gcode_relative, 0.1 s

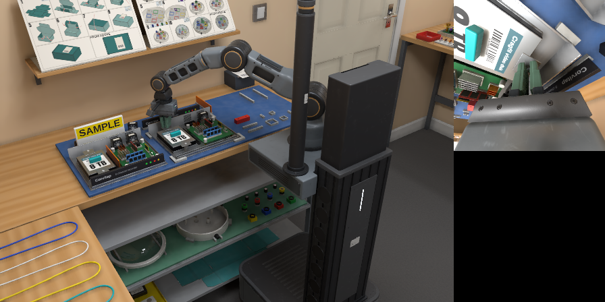R 522 366 925, 0 0 -100, 75 67 0, 7. Base. Camera -1029 1065 1810, 72 -46 -52, -55 -83 -2

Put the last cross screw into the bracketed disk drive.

G91 G1 X0.0 Y0.0 Z0.0 A-0.1 B0.1 C-13.1 S0.2
